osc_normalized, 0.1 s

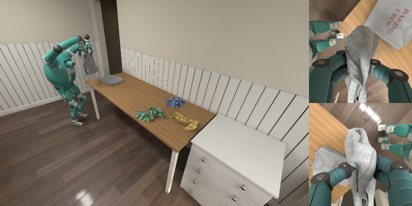R 415 -102 1228, 0 0 -100, -100 1 0, 6, tips 0 -12 144, 12 11 145, -12 11 145. L 418 94 1231, 0 -1 -100, 100 -1 0, 3, tips 0 9 143, 12 -12 146, -12 -11 146. Base. Camera 1402 -1900 1666, 1 85 -52, 100 2 5

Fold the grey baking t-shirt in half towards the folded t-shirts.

[0.000, 0.000, 0.000, 0.000, 0.000, 0.000, 1.00, 0.000, 0.000, 0.000, 0.000, 0.000, 0.000, 0.000, 0.000, 0.000, 0.000, 0.000, 0.000, 0.000, 0.000, 0.000, 1.00, 0.000, 0.000, 0.000, 0.000, 0.000, 0.000, 0.000, 0.000, 0.000, -0.023, 0.091, -0.026]
